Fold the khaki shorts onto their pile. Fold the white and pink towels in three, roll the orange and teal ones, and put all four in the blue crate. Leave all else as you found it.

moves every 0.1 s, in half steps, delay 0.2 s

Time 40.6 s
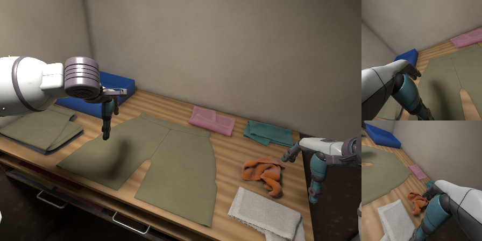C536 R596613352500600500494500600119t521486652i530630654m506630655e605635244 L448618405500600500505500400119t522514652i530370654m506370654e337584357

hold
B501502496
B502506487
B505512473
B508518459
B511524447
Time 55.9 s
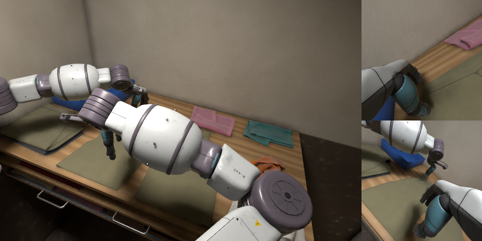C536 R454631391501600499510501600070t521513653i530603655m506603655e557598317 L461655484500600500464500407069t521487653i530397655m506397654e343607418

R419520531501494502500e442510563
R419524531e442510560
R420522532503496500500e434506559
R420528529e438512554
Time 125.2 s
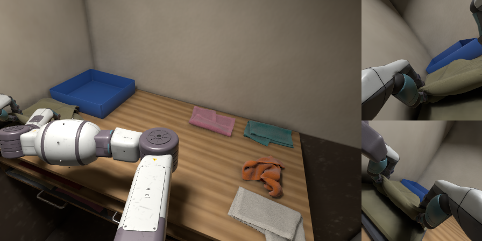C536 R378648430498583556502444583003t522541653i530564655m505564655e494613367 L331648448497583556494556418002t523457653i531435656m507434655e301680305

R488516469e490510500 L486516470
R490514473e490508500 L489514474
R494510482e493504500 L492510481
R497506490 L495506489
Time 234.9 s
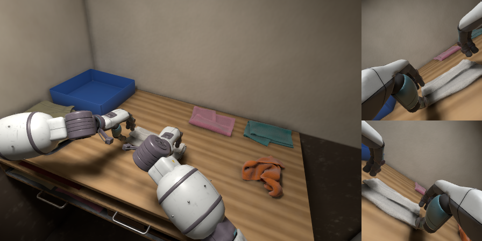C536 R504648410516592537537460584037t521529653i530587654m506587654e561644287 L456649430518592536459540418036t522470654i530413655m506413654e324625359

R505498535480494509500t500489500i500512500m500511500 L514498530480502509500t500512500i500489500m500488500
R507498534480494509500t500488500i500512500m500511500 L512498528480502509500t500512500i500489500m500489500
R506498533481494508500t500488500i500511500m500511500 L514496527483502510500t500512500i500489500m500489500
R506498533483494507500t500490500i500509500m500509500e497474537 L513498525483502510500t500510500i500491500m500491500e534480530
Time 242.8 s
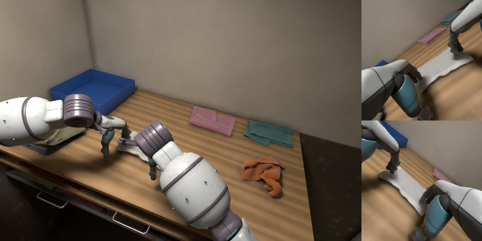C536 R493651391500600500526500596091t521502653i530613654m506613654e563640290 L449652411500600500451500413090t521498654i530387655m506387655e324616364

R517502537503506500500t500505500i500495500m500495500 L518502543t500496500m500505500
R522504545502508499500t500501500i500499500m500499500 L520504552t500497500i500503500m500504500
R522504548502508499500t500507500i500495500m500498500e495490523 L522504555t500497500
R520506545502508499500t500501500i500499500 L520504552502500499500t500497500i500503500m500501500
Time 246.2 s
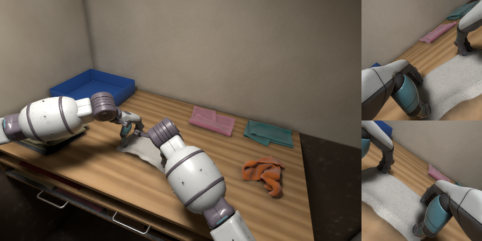C536 R504662413501600502539498592068t522514653i530602654m506602654e557641296 L460663437500600501451501413068t521487653i530399654m506398654e339621370

Rt500504500i500495500m500495500 Lt500496500i500505500m500505500
Rt500504500i500495500m500495500 Lt500496500i500505500m500505500
Rt500504500i500495500m500495500 Lt500496500m500505500
Rt500504500i500495500m500495500 Lt500496500i500504500m500505500
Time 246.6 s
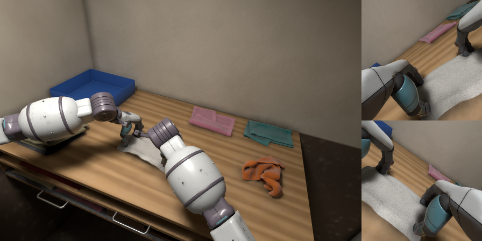C536 R503662413501600502539498592061t522517653i530598655m506598654e557641296 L460663437500600501451501413060t522484653i530403654m506403654e339622370

Rt500504500i500495500m500496500 Lt500495500i500504500m500505500
Rt500504500i500495500m500496500 Li500504500m500504500
Rt500504500i500495500m500496500 Lt500495500i500504500m500504500
Rt500505500i500495500m500496500 Lt500495500i500504500m500504500
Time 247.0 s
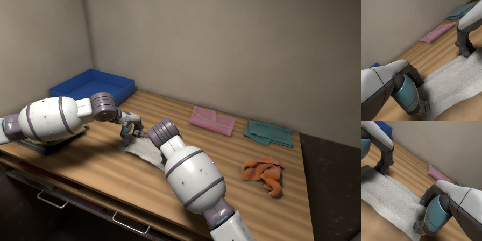C536 R503662413501600502539497592052t522521653i530593655m506593654e557641296 L460663437500600501451501413051t522480653i530408654m506409654e339622370

Ri500495500m500496500 Lt500495500i500504500m500504500
Rt500505500i500495500m500496500 Lt500495500i500504500m500504500
Rt500505500i500494500m500496501 Lt500495500i500504500m500504500
Rt499505500i500494500m500496501 Lt500495500i500504500m500504500
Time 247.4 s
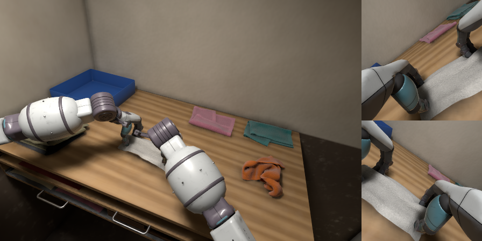C536 R503662413501600502539498592044t522524653i530588655m506589654e557641296 L460663437500600501451501413042t522475653i530412654m506413654e339622370

Rt499505500i500494500m500495500 Lt500495499i500505500m500504500
Rt500505500i500493500m500494500 Lt500494499i500505500m500504500
Rt500506500i500493500m500494500 Lt499495500i500505500m500504500
Rt500506500i500493500m500495500 Li500505500m500504500
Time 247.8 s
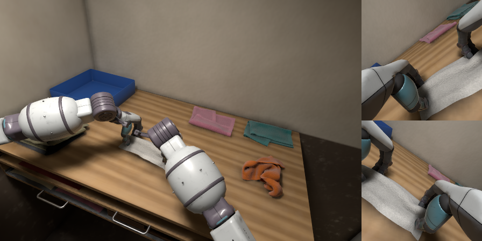C536 R503662413501600502539497592034t521529654i530583655m506584655e557641296 L460663437500600501451501413033t522471653i530416655m506417654e339622370

Rt500506499i500492499m500494499 Lt499496500i500505500m500504500
Rt500507499i500491499m500494499 L498504501t500494500i500506500m500504501
Rt500507499i500491499m500495500 Li500506500m500504501
Rt500501500i500492499m500495500 Lt500494500i500507500m500505500
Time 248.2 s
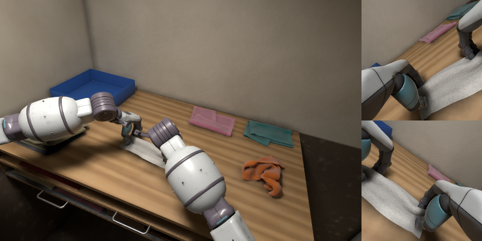C536 R503662413501600502539497592024t522533654i530576655m506578654e557641296 L460663437500600501451501413026t521468654i530421655m506421654e339622370

Ri500498499m500495500 Lt500493499i500508499m500506499
Rm500494500 Lt500497499i500509499m500507499
Rm500494499 Li500504499
Rm500493499 Lm500506500
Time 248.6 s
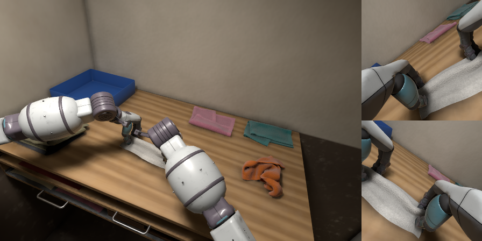C536 R503662413501600502539498592020t522533654i530572656m506574655e557641296 L460663437500600501451501413020t522465654i530425656m506425655e340621370

Rt500512497i499493498m500496498 Lm500506499
Rt502526493i499485495m500492496 Lm500506499
Rt503537487i499477491m501489494 Lt500488498i500508498m500504498
Rt504536486i499478490m501488494 Lt502475493i499517494m500507496
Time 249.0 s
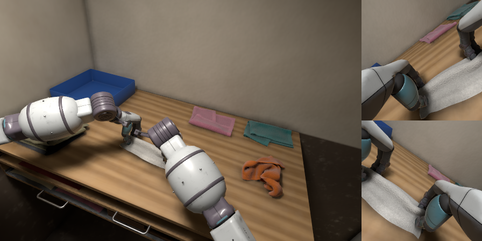C536 R503662413501600502539498592016t521534653i530572655m506571655e557641296 L460663437500600501451501413018t522467654i530427655m506430655e340621370

Lt503463487i499524490m501511494
Rt504533487 Lt503463485i499524489m501512494
R503504500i501479491m501488495 Lt503465486
Rt504533487i502478491 Li499523490
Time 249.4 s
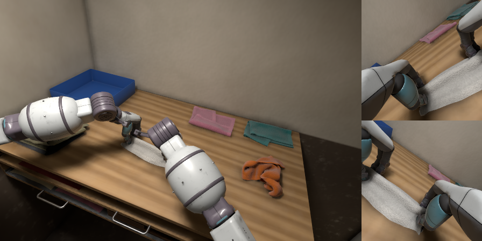C536 R503662413501600502539498592008t521540652i527569654m506569654e557641296 L460663437500600500451501413010t522462653i529431655m506432654e340621370

Rm501487495 Lt503465487m500512495
Rt505534487i503478491 L498506501t503465486i500524490
Ri501478490m500487494 Lm501512495
Rt504535486i501477490 Lt505464486i502524490m502513495
Rm500487494
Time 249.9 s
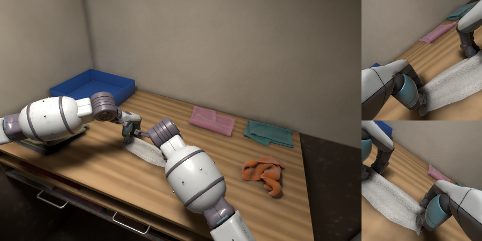C536 R503662413501600502539498592007t522540653i528568654m507568655e557641296 L460663437500600500451501413008t521461653i526431654m505433654e340622371

Lt502463485i497524489m501512494
Rt503536486m500487494 Lt500462485i492521490
Li493522490
Ri500477490m501487494 Lt502462485i497524489m500510495
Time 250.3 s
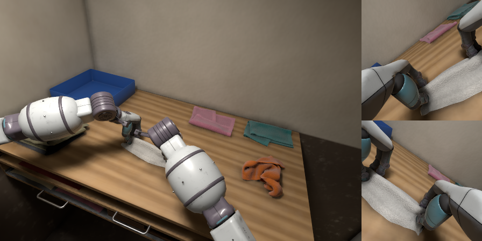C536 R504662413501600502539498592007t522540653i529567654m506568655e557641296 L460663437500600500451501413006t526462654i536434654m507436654e340621370

Ri500476490m502487494 Li494523490
Rt504537485 Li496524489m500511495
Rm501487493
Ri502476489 Lt502461485i497525489
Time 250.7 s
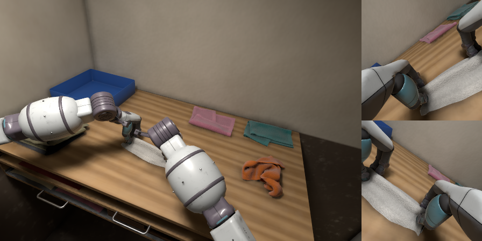C536 R503662413501600502539498592006t521540653i526567654m506567655e557641296 L460663437501600500451501413006t524461653i532433655m506436654e340621371

R502504499m500486493 L497504502
R500500500 L497500502m501511494
R500492503 L498492501t502460484i496526488m501512494
R500482503t503539485m502487494e507490510 L500482503
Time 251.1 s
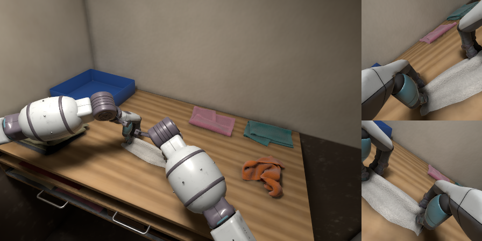C536 R504662413501600502539498592006t523540653i531566655m505566655e557641296 L460662437501600500451501413006t524462654i532434655m506436654e340621371

R501470504e506486513 L500470503t502459484
R501462504501500502500i496476489e505484514 L499464506501500502500m502512494
R501456509t502539484i496475489m502486493 L500458510
R500462510501500502500 L500462510501500502500i497527488m502513494e504478512
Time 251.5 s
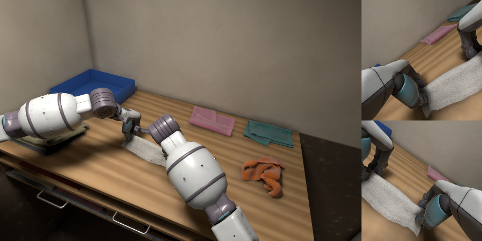C536 R504657414501600502539498592005t524540654i532566655m505565655e558639298 L460658438500600500451501413005t524461654i532434655m505437654e340621372

R500464514503500500500 L501464512t502459483e502480513
R500464517t502540483i497474488 L499464516503500500500e504482512
R498470518 L499472520t503458483i499528488
R497468524503500500500 L498468526503500500500m503513494
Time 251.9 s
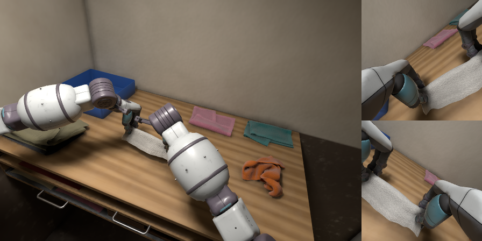C536 R504649416500600504539496592005t524540654i531566655m505564655e558636301 L460649440500600502451501413005t522461654i529434656m504438654e340616374

R496470530 L496472532504500502500t504457483i499528487
R494474533503500500500 L495474538i499527487
R491474543504500502500 L492472547504500502500
R489474547 L490474551504500502500m504512493
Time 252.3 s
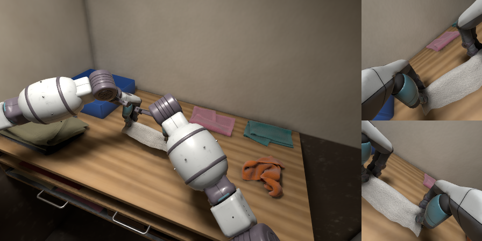C536 R503642422499600505540495592005t523540654i530566655m505564655e556633306 L459643446499600504451503413004t522462655i530436655m503439655e342614376

R487476554503502500500 L487474558504500502500
R486474559504502502500 L489474564504500502500
R482478564504500502500e472474544 L486478571506502501500
R482478569506500501500e471470545 L485480576507502503500
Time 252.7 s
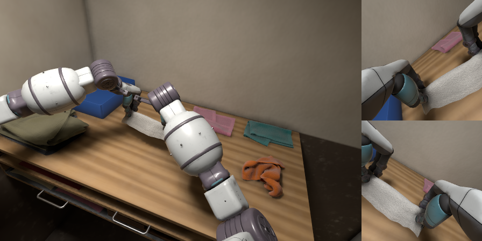C536 R501637430498600507540494591005t523540654i530566655m505564655e552630314 L457638456497600506451504413004t523461655i530435656m505438655e344610379

R480480575506500501500 L485480582507500503500
R479482581506500501500 L482480586507500503500e525474519
R477484585506502501500 L481484592507500503500e528474519
R476484588506502501500 L481484597507500503500
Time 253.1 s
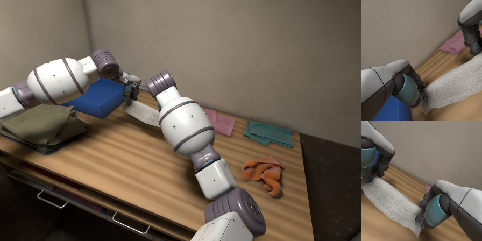C536 R496632447497599510540492591005t523540654i530566655m505564655e544624324 L454633474496599510450506413004t523461655i531435656m505438655e349606382

R475486586506500501500 L479488595507500503500
R479490581508500501500 L482492589508500504500
R482494569 L484492575
R487496554 L488494560507500503500
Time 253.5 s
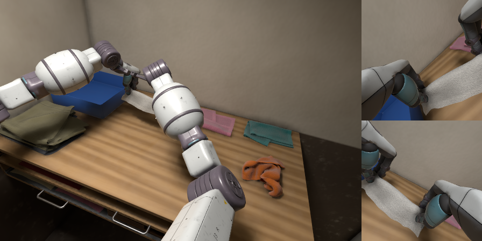C536 R491629465496599512541491591005t523540654i530566656m505564655e533616335 L450630494493599513450508414004t523461655i531435656m505438655e357601387

R489496537 L491496543
R493498522504502499500 L494500526
R500500510
R501500502503500500500 L500498503
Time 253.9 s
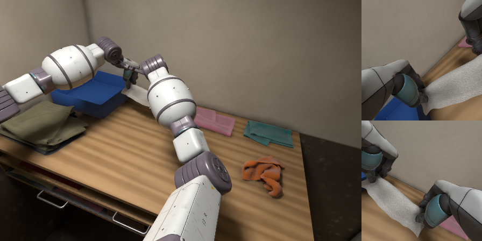C536 R488628476496599514541489591005t523540654i530566656m505564655e524610342 L447629506492598515450509414004t523461655i531435656m505438655e364598389

hold
hold
B501500501
L498502501 B506503510
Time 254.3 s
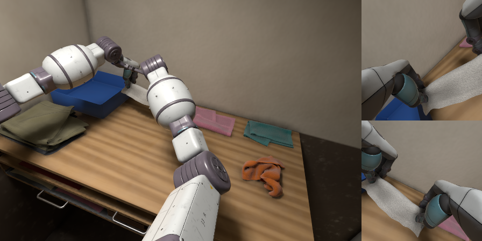C536 R487628477495599515541488590005t523540654i530566656m505564655e524610342 L447628506492598516450510414004t523461655i531435656m505438655e365597390

B514507527
B524512545
B531516558
R493508510 B535518564
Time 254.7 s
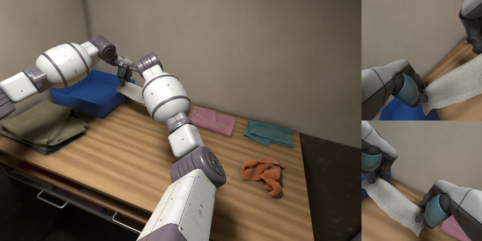C536 R481627480494599516538487592005t523540654i530566656m505564655e520611347 L440627508491598517453510413004t523461655i531435656m505437656e360597390

B534517563
B529515554
B521510539
B510505520
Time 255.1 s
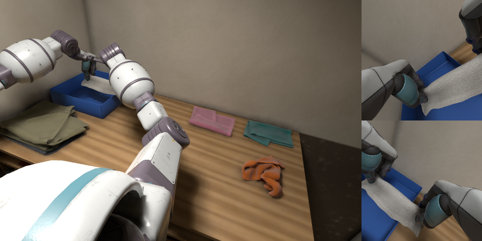C536 R430629504492599513519488597005t524540654i530566656m505563655e499610377 L384630524489598514471510405004t522461655i531435656m505437656e334597390

hold
L508494494502500503500
hold
hold
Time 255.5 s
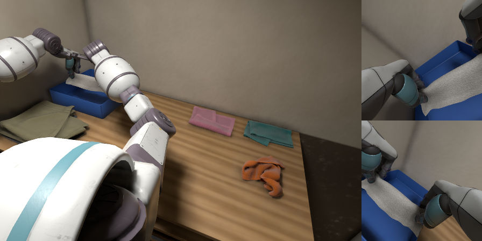C536 R415628507492599513514488598005t525540654i530566656m505563654e488610388 L368629525488598513476510403004t522461655i531435656m505437656e322597389

Lm502514492
hold
hold
hold
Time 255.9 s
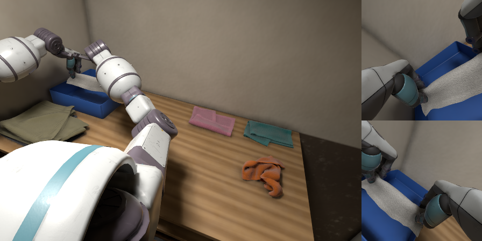C536 R417628507491599514515488598005t525540654i530566656m505563654e489611387 L370629524487598514475511404004t522461655i531435656m507437656e323598389

hold
hold
hold
R498500501
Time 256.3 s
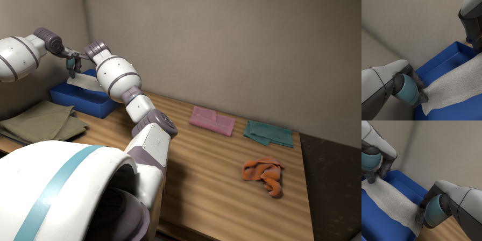C536 R417628507491599514514488598005t525540654i530566656m505563654e489610387 L370628524487598514476511404005t523462655i531436656m511437656e323597389

hold
hold
hold
R497502502 L497502502
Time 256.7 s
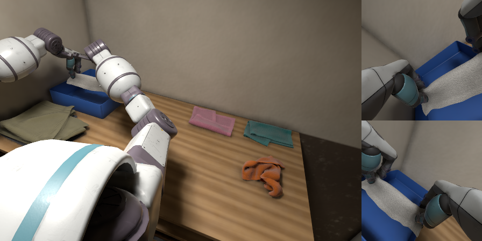C536 R416628507491599514514488598005t525540654i530566656m505563654e489610387 L369629524487598514476511404005t523462655i531436656m511437656e323598389

R491506504497500500500 L489506505498500501500
R480512509494500499500 L481512511496500501500
R473518514494500499500 L473518514493500500500
R472526515493500497500e468474510 L470524516493500500500
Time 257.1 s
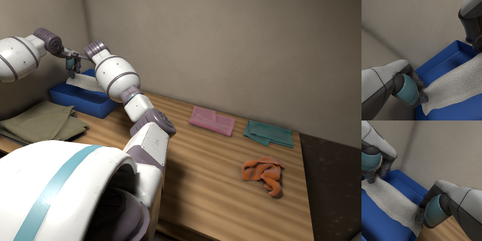C536 R415629507491599512515489598005t525540654i530566656m505563654e488610388 L368629525487598513476510403005t523462655i531436656m511437656e323597389

R473530514492500499500e478466513 L473530514493500500500
R485530510493500500500e491468511 L483534510493500500500t503456482
R496536505e502480506 L493538505494500502500
R501540502496500501500e503494500 L501540502497500502500
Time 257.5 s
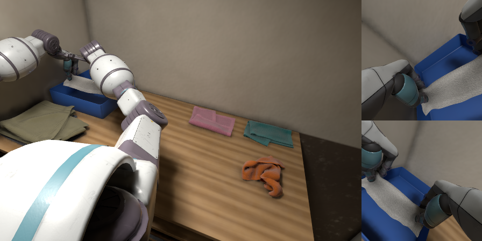C536 R409634510493600507515495599005t524540654i530566655m505563654e481605390 L362635528487599508476504403005t523462655i531436655m511437656e326596391

R503544500496500501500e503498500 L503544500497500502500
R500546500e506498501 L499550498496500501500
R501538502498500501500e506500498 L498542501
R501536502e499508496 L498538501
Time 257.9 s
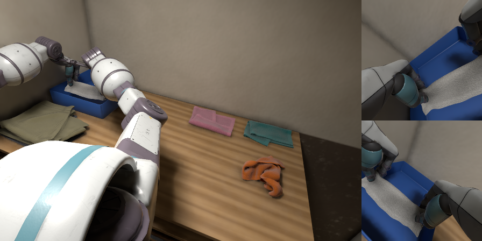C536 R409644510493600503515498599004t524540654i530566655m505563654e480602391 L362644528486599504476501403005t523462655i531436655m511437656e329598392

R500540497e498516494 L500538500
R502536499 L500534500
R502532499 L500532500
R502530499 L499530498
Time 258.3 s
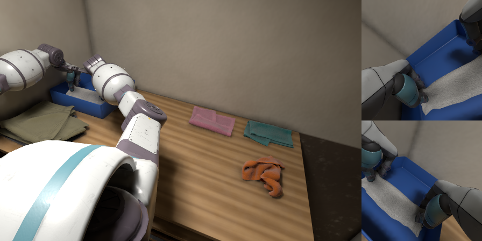C536 R409651510492600503515498599004t524540654i530566655m505563654e480604390 L362652528487599504476500403005t523462655i531436655m511437655e331601391

R500524500e503500500 L498524501
R500514500e507490503 L498514501
R502508499e507488503 L500510500
hold
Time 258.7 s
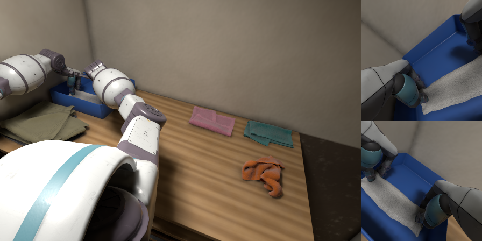C536 R409657511492600503515498599004t524540654i530566655m505563654e480606390 L362657528487599504476500403005t523462655i531436655m511437655e332604391

hold
hold
hold
R500502500 L500502500
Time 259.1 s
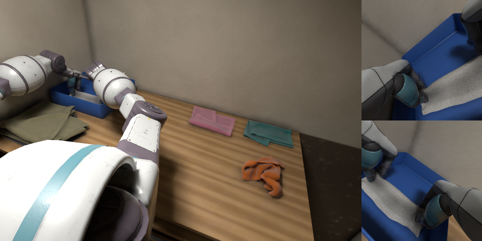C536 R409658510492600503515498599004t524540654i530566655m505563654e480604390 L362659528487599504476500403005t523462655i531436655m511437655e333604391

R500506500 L500504500
R500510500 L499512498
R500514500 L500516500
R500512500 L498514501
R500510500 L498510501
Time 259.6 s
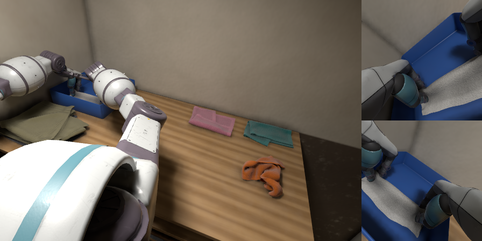C536 R409659510492600503515498599004t524540654i530566655m505563654e480604390 L362659528487599504476500403005t523462655i531436655m511437655e333604391

R501506502
hold
hold
Rt501535487i499479491m501492496 Lt502462486i498521491m496511494
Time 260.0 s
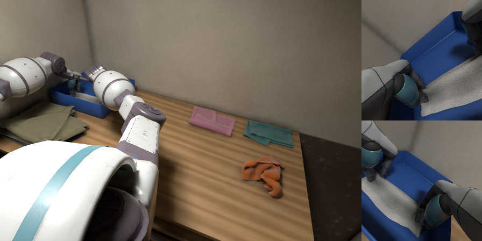C536 R409660510492600503515498599004t524540654i530566655m505563654e480605390 L362661528487599504476501403005t523462655i531436655m511437655e333605391

Rt498511496i500503499m500512501 L500504503t500487495i499497499m496492499
Rt497482500i500526501m500529502 Lt499516499i500468502m497467501
Rt497470499i500534499m501535501 Lt500528499i501463500m498461501
Rt497466499i500530498m501529499 Lt500532498i501466498m498469498
Rt498473497i500527496m501526497 Lt500526497i500474494m498476495
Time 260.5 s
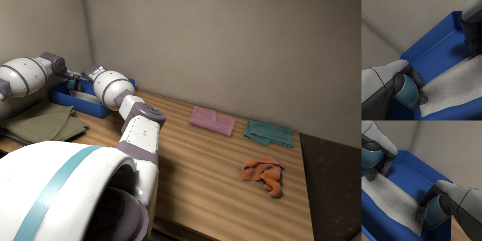C536 R409660510492600503515498599024t523535654i530579656m505580655e480605390 L362661528487599504476500403026t522466654i530420657m507419656e333605391

Rt499483497i500519496m501520497 Lt500508499i500483495m498484496
Ri500514497m500516498 Lt500498500i500488496m500495499
Rt500499500i500498501m500505500 Lt500492501i500506501m501505501
Rt501518502i500482502m499491501 Lt500482500i500520503m501512502
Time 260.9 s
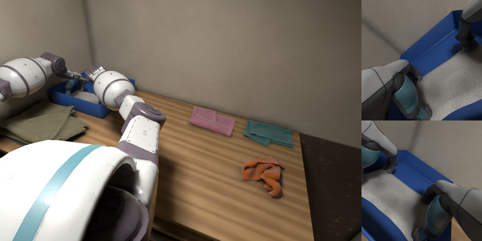C536 R409661510492600503515498599090t521502651i530613652m507611652e480605390 L362661528487599504476500403087t522495652i530387652m505388652e333605391

Rt502533500i500472501m500483501 Lt501472498i500528502m501513501
Rt502539497i500472499m500482500 Li500522500m500511500
Rt502529496i500480498m500485499 Lt501487498m500510499
Rt501515497i500487498m500487499 Lt500498500i500506500m500509500
